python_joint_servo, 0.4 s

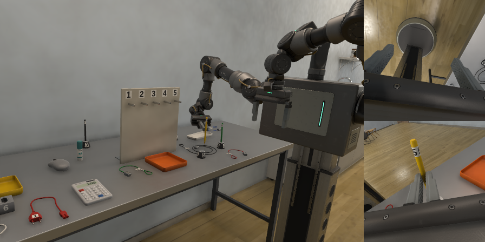R joints 25 114 -115 115 48 62 -128, 172 -469 153, 51 83 -24, 85 -52 0, 8. L joints 135 -3 -92 116 -62 37 -141, 314 -39 304, 0 0 -100, 0 -100 0, 110. Torso joints 740. Base. Camera 1206 424 503, -67 -70 -23, -73 68 7
right.servo_j([0.438, 1.993, -2.012, 2.016, 0.843, 1.090, -2.234])
right.gripper.move(0.008)
left.servo_j([2.361, -0.059, -1.599, 2.032, -1.085, 0.653, -2.464])
left.gripper.move(0.110)
torso.move(0.740)
base.move(0.000, 0.000, 0.000)

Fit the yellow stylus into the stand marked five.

right.servo_j([0.440, 1.915, -1.984, 1.989, 0.822, 1.024, -2.242])
right.gripper.move(0.000)
left.servo_j([2.361, -0.058, -1.599, 2.033, -1.085, 0.653, -2.464])
